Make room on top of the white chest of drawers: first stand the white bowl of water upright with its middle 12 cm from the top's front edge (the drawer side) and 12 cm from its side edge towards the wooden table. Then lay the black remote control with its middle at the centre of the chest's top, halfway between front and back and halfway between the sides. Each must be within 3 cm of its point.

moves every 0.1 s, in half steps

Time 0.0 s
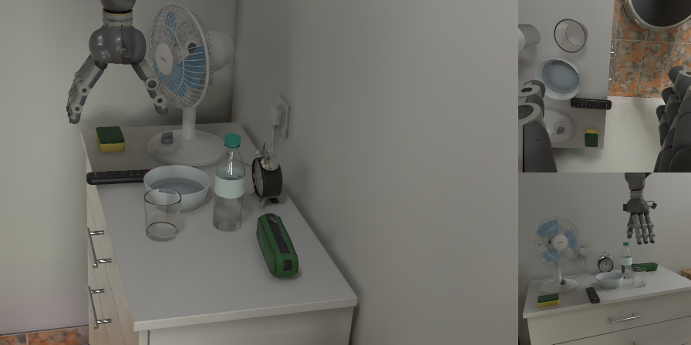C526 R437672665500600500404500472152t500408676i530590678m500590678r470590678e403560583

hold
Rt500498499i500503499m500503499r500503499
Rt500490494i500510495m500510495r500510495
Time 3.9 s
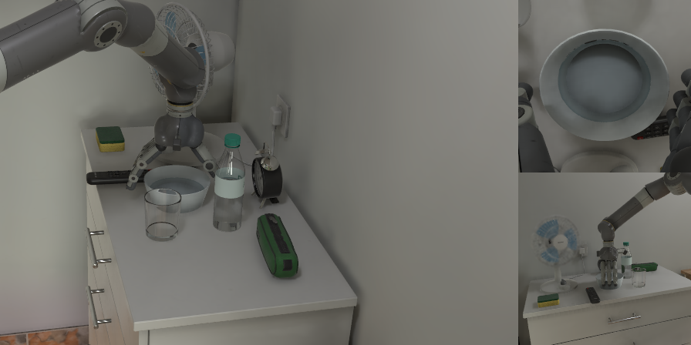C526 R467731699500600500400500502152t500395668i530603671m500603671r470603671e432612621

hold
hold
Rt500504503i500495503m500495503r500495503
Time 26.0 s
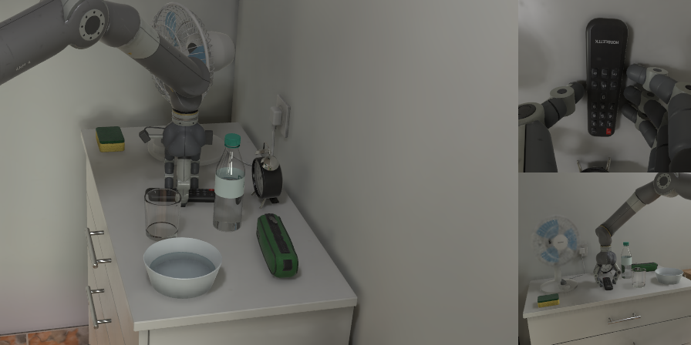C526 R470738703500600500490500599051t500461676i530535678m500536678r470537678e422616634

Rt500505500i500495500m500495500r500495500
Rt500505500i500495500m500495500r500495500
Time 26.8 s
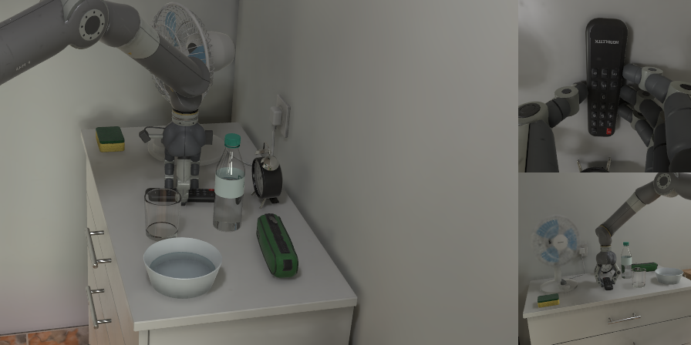C526 R470738703500600500490500599040t500467676i530530678m500530678r470530678e422616634

Rt500523492i500487496
Rm500487497r500487497
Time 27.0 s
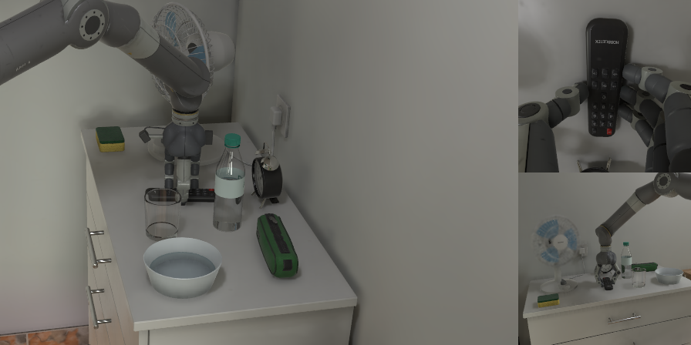C526 R470738703500600500490500599039t500467675i530530678m500530678r470530678e422616634

hold
hold
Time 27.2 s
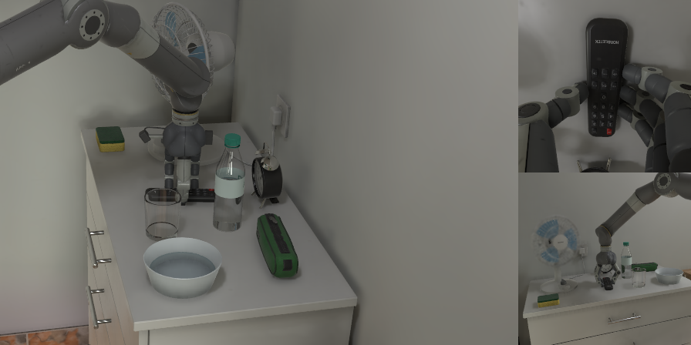C526 R470738703500600500490500599039t500467675i530530678m500530678r470530678e422616634

R503490498
R506478499
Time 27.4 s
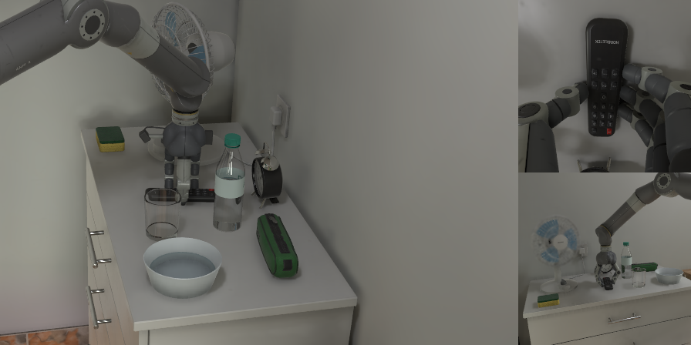C526 R470737702500600500490500599039t500467675i530530678m500530678r470530678e422616634

R512464497
R517456497
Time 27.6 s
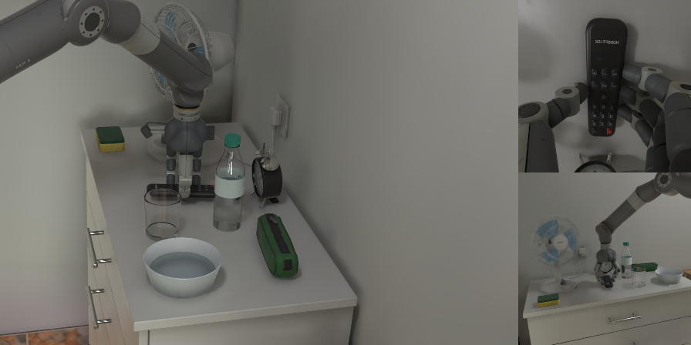C526 R472733702500600500490500599039t500467675i530530678m500530678r470530678e422614633

R521464496
R521482496499502498500
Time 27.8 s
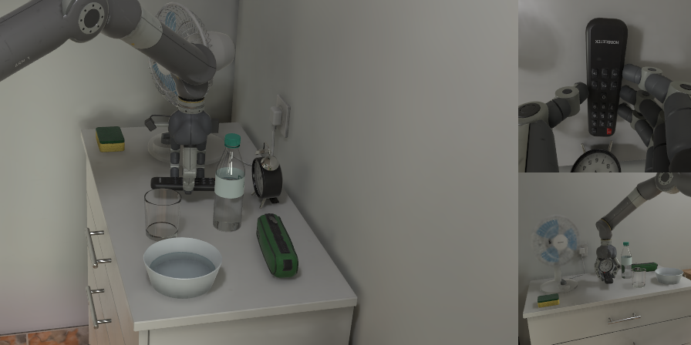C526 R474729702500600500490500600039t500467675i530530678m500530678r470530678e422613632

R523506495
R523524495
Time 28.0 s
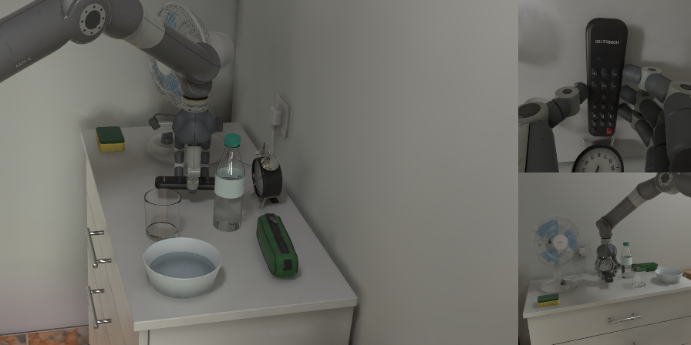C526 R476729701501600500491500600039t500467675i530530678m500530678r470530678e423614632

R518530496
R511522498
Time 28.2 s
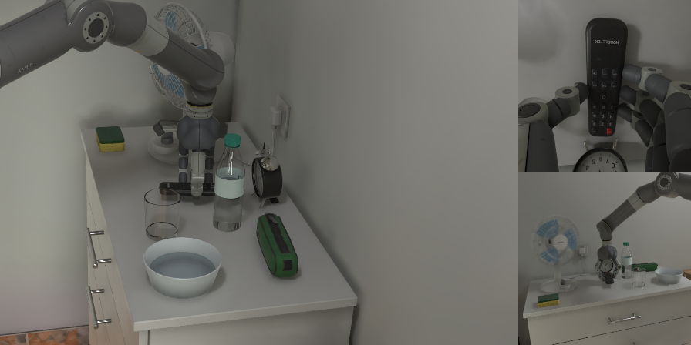C526 R479733701500600500491500600039t500467675i530530678m500530678r470530678e424618632

R502512499
R500502500
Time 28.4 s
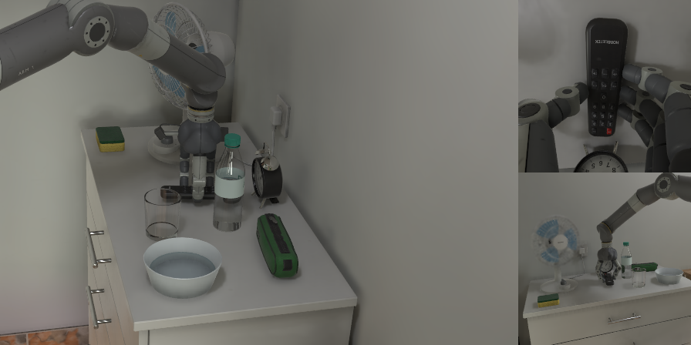C526 R479734701500600500491500600039t500467675i530530678m500530678r470530678e425619632

hold
hold
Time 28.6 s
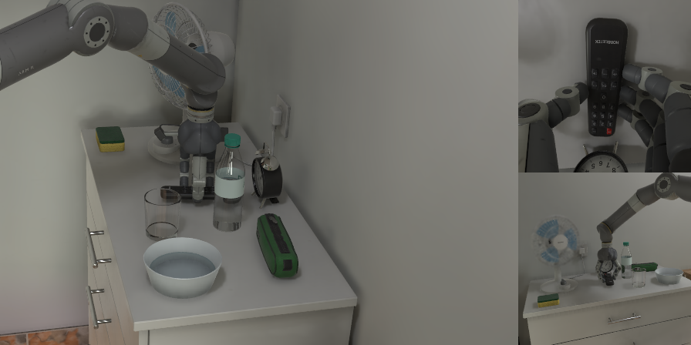C526 R479734701501600500491500600039t500467675i530530678m500530678r470530678e425619632

R500506500
R500512500501500502500
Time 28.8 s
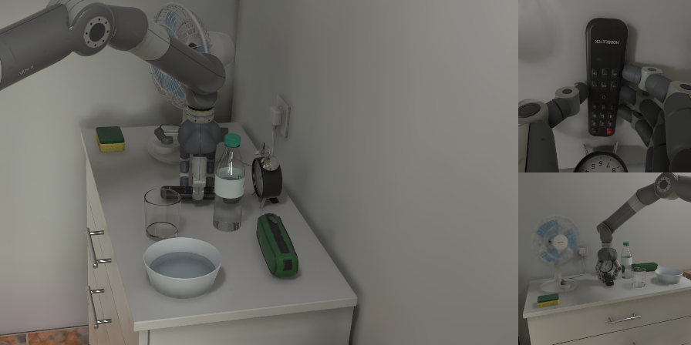C526 R479735701501600500491500600039t500467675i530530678m500530678r470530678e425619632

R500516500
R500514500
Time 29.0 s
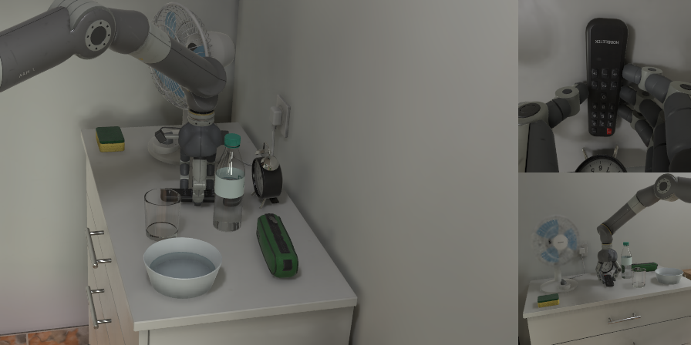C526 R479737701500600500491500600039t500467675i530530678m500530678r470530678e425621632

hold
R499502498
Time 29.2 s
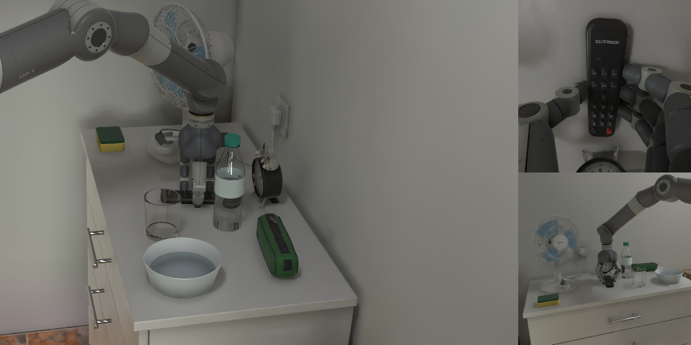C526 R479738701500600500491500600039t500467675i530530678m500530678r470530678e425621633

hold
hold
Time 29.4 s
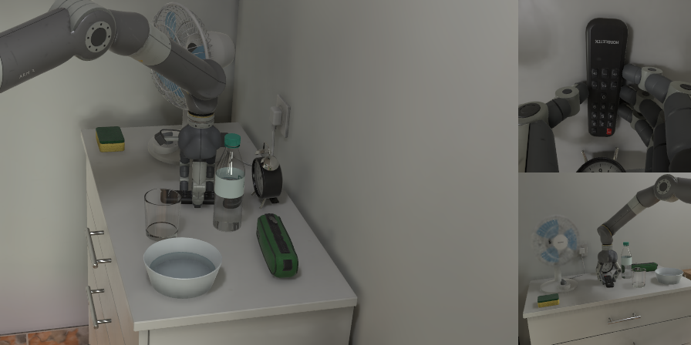C526 R479738701500600500491500600039t500467675i530530678m500530678r470530678e425621632

R500500500t500512497i500493498m500493498r500494498
Rt500501500i500499500m500499500r500499500
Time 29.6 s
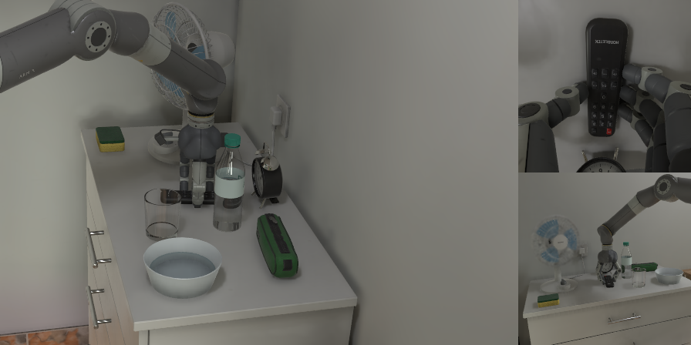C526 R479738701500600500491500600039t500467675i530530678m500530678r470530678e425621632

R500498500t500499500i500502500m500502500r500502500
Rt500498500i500503500m500503500r500503500
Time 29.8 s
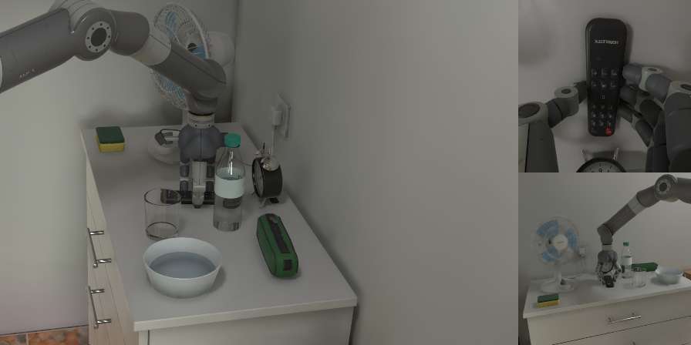C526 R479737701500600500491500600042t500465676i530531678m500531678r470531678e425621632

R500498500t500497500i500504500m500504500r500504500
R500494500t500492500i500508500m500508500r500508500
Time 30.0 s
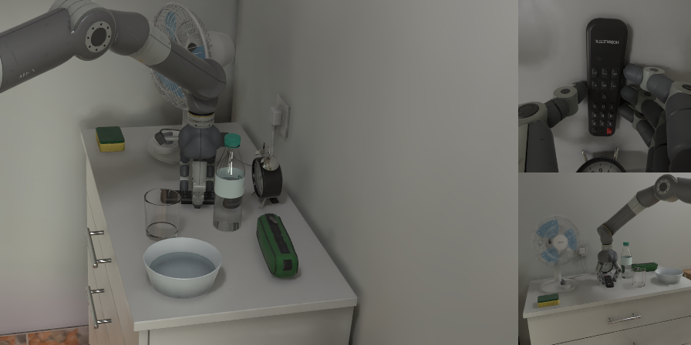C526 R479737701500600500491500600045t500464676i530533678m500533678r470533678e425621632

R500484500t500487500i500513500m500513500r500513500
R499472498t500489500
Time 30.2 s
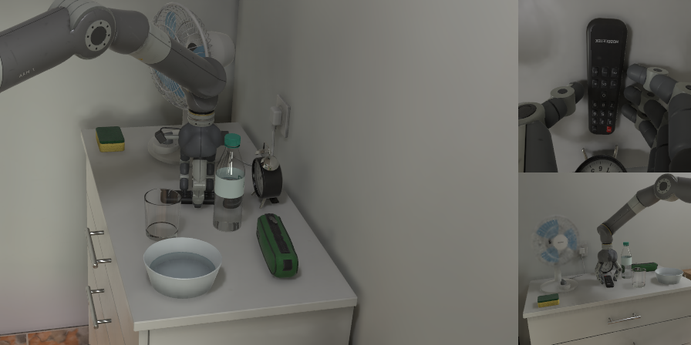C526 R479736701500600500491500600057t500459676i530539678m500539678r470539678e425620632

R496450498
R493432493
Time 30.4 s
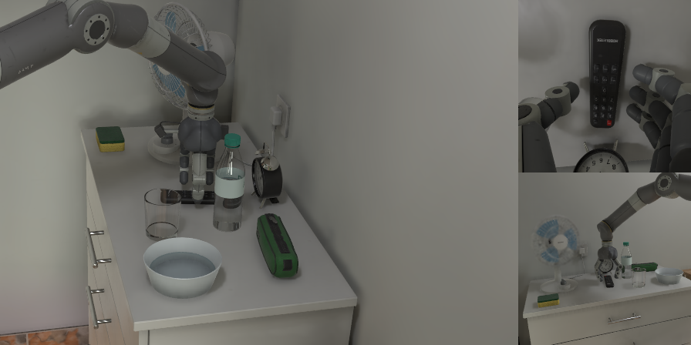C526 R479731701500600500491500600068t500453676i530545678m500545678r470545678e424616631

R482422478
R471420464
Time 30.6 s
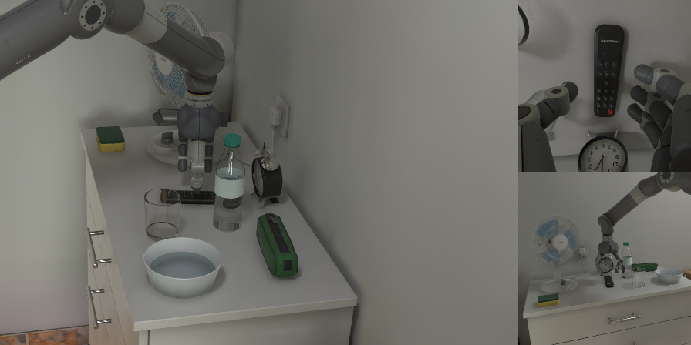C526 R477722698500600500491500600070t500452676i530545678m500545678r470546678e423608629

R459428453
R453438447
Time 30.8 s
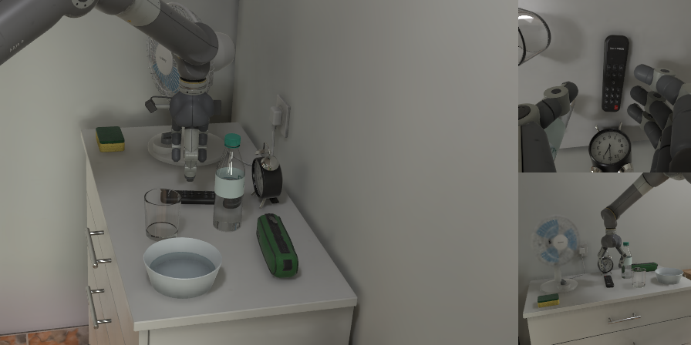C526 R473714693500600501491499600070t500452676i530545678m500546678r470546678e419597625

R453448447
R459456453
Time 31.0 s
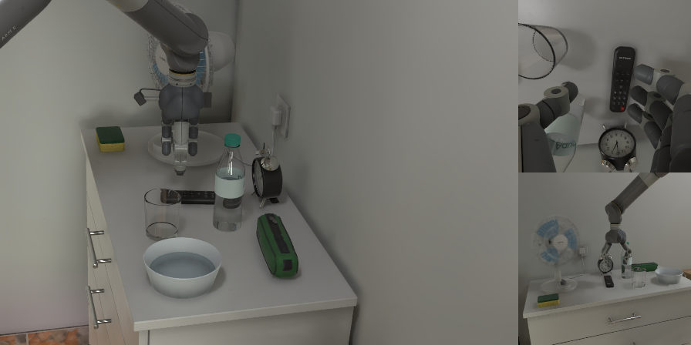C526 R468708687501600501491499600070t500452676i530545678m500546678r470546678e416587620

R469468465
R480480479
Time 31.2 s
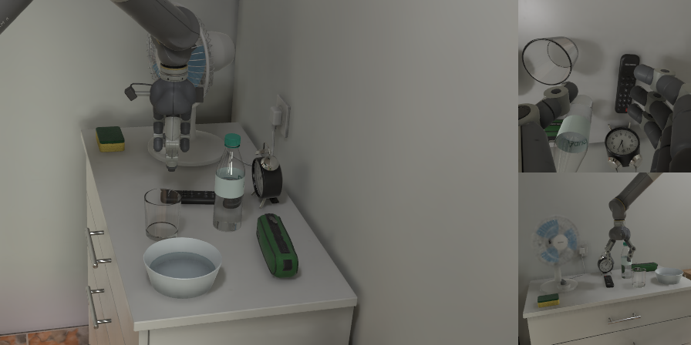C526 R464704683500600501491499600070t500452676i530545678m500546678r470546678e413582616

R492492491
hold
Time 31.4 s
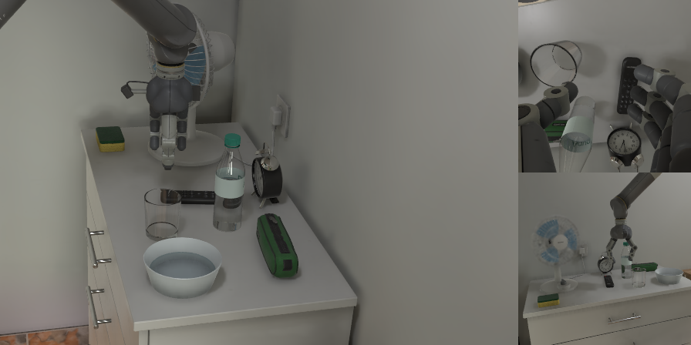C526 R463703682500600500491500600070t500452676i530545678m500546678r470546678e412580615

hold
R500500500
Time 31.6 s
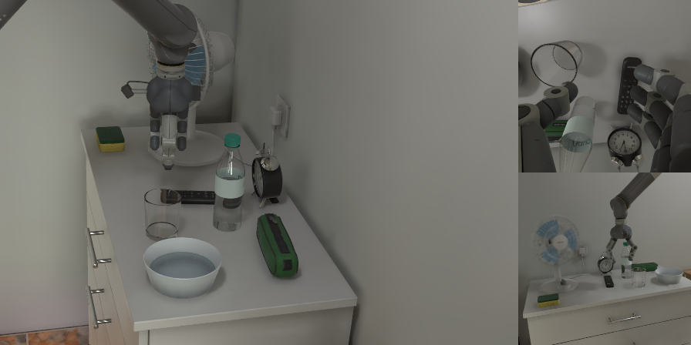C526 R463703682500600500491500600070t500452676i530545678m500546678r470546678e412581615

hold
hold
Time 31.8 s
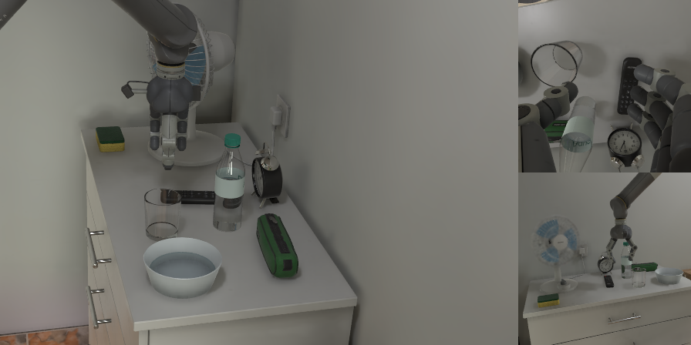C526 R463703682500600500491500600070t500452676i530545678m500546678r470546678e412581615

hold
hold
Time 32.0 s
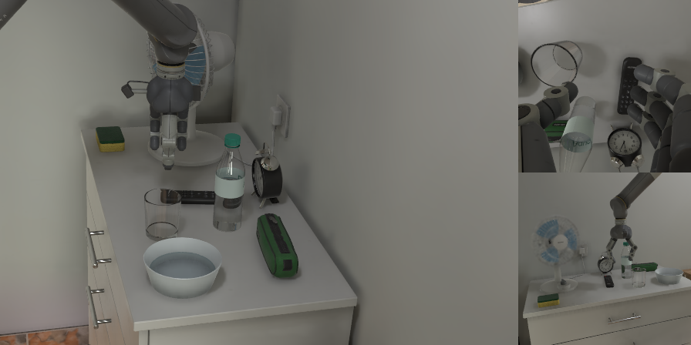C526 R463703682500600500491500600070t500452676i530545678m500546678r470546678e412581616

hold
hold
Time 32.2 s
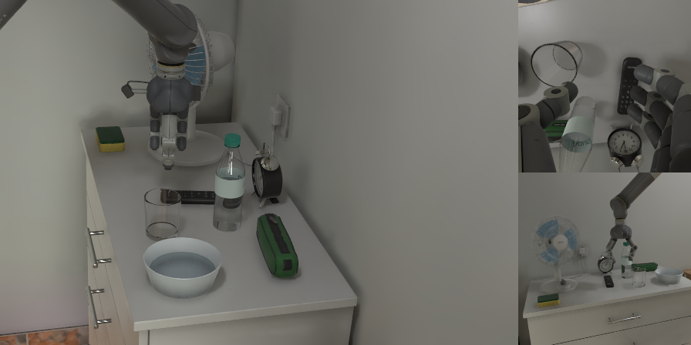C526 R463703682500600500491500600070t500452676i530545678m500546678r470546678e412581616

done
